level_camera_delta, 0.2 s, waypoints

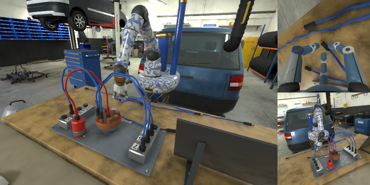R -121 389 813, -9 88 46, 17 47 -87, 27, tips 0 -22 146, 19 11 147, -18 10 147. Base. Camera 432, 1 39 92, 100 -3 0

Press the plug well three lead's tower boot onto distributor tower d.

R498510502489497498499t500501500m500500500 B500500500
